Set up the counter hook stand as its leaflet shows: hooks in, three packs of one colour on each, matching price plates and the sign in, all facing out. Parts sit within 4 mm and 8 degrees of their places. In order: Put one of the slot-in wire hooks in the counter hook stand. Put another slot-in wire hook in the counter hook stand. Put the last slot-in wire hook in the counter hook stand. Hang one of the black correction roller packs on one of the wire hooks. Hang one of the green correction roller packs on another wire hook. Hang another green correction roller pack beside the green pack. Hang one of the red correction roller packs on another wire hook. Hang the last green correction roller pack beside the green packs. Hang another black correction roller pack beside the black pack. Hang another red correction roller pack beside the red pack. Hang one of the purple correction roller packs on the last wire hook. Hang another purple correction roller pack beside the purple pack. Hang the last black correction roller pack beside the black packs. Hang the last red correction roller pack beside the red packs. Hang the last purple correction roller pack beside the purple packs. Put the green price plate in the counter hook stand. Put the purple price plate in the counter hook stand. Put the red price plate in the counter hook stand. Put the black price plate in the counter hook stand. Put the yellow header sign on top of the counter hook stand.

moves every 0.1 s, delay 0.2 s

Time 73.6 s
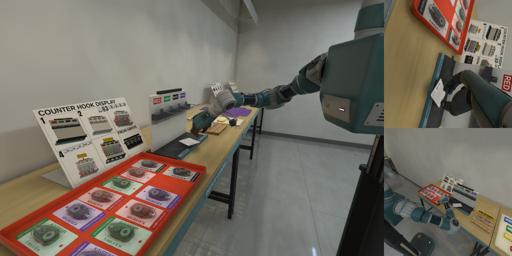C517 R513575477491569572418536455020t515529625i523564625m506564625r490540566l479539560e605533497

R502507493521475473500
R502507494521476473500
R502507495521476473500
R503507495522476474500
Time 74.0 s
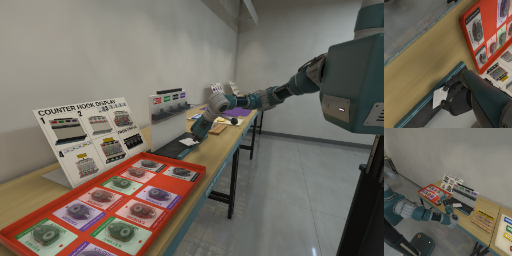C517 R513578475486551585452571449020t515529625i523564625m506564625r490540566l479539560e596534494

R503506496522476475500
R503505497520478477500
R503506498517481479500
R502512499513486484500
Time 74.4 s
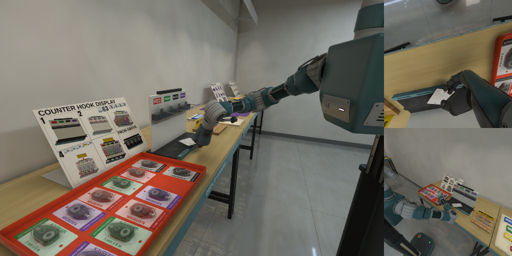C517 R513580474468528590502596471020t515529625i523564625m506564625r490540566l479539560e585535489

R501517502509490489500
R499520502505494494500
R499518503
R500511501
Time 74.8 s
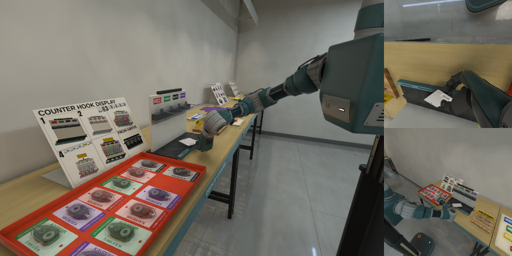C517 R513586475457521588521597487020t515529625i523564625m506564625r490540566l479539560e583536487

hold
R501500499
hold
hold
hold
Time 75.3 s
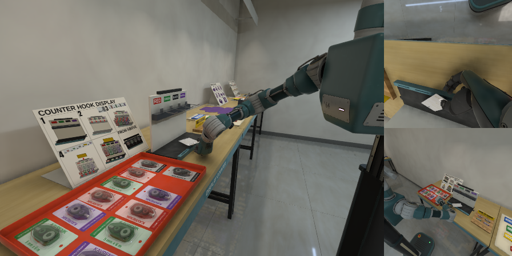C517 R513589476457521588522597487020t515529625i523564625m506564625r490540566l479539560e583537487

hold
R498500504
R496501509
R495502512
R496502512
R496502511500500501500
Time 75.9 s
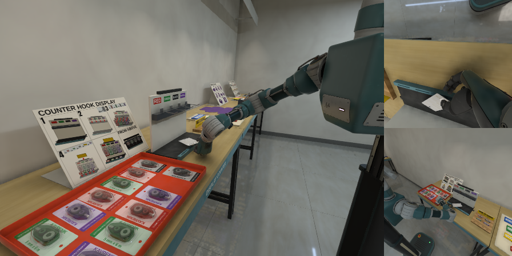C517 R512590478457521588522597487020t515529625i523564625m506564625r490540566l479539560e584537487

R497502509m500501500
R498502505
Rm500503501
Rm500504501
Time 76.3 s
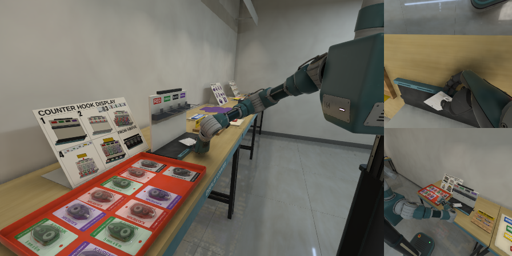C517 R510590483457521588521597487019t515529625i523564625m506562625r490540566l479539560e584536488

hold
Rt500505499i500498500m500499500
Rt500507499i500496500m500496500
Rt500506500i500496500
Rt500504500i500495500m500496500
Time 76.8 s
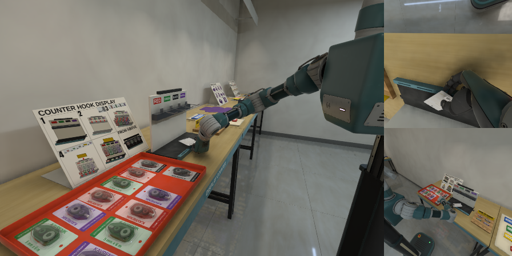C517 R509590483457522588521597486016t515531624i523563625m506561625r490540566l479539560e584536488

Rt500503500i500495500m500496500
Rt500504500i500495500m500496500
Rt500504500i500495500m500496500
Rt500504500i500495500m500496500
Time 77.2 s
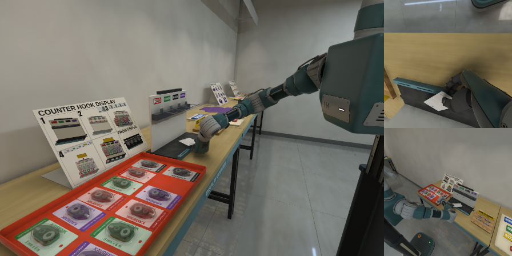C517 R510591483457521588521597487005t515537624i524557625m506556625r490540566l479539560e584536488

Rt500505500i500496500m500496500
Rt500503499i500499499m500499499
Rt501509496i499497498m500497498r500501498l500501498
Rt502514494i498495497m499495496r500500497l500500497
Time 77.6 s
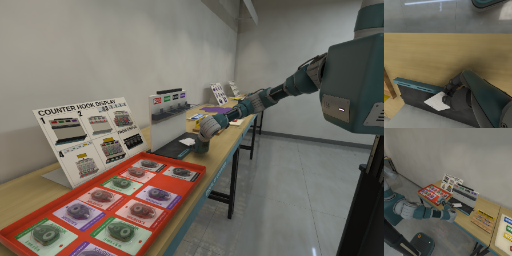C517 R510591483457521588521597487000t515539625i524553626m506553626r490540566l479539560e584536488

Ri498494498
R501498499i499493498m499494497r500500497l501500497
R501492499r500500497
R500484499l501501498
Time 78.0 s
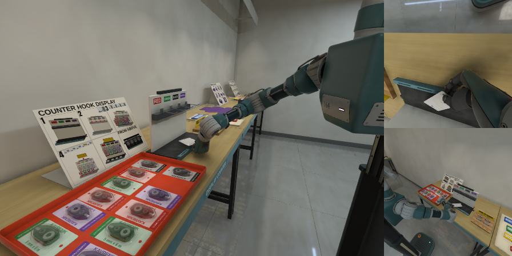C517 R510591483457521588521597487000t515541624i523553625m506553624r490540563l479539557e584536488

R500478499r500501497l500500498
R501476499500501501500
R501476498499502504500r500501497l500500498
R501478495496503508500
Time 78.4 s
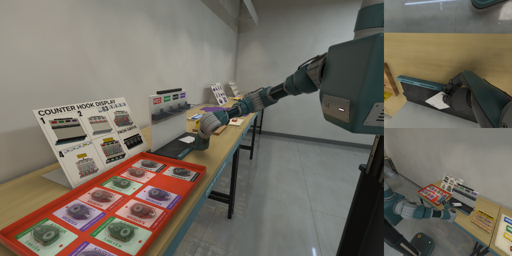C517 R509584483457521588521597487000t515541624i524552625m506553625r490540559l479540554e584533490

R501483491493506515500
R502488489490509522500i498494497r500501499l500501499
R502490485487511529500
R503489483485512534500
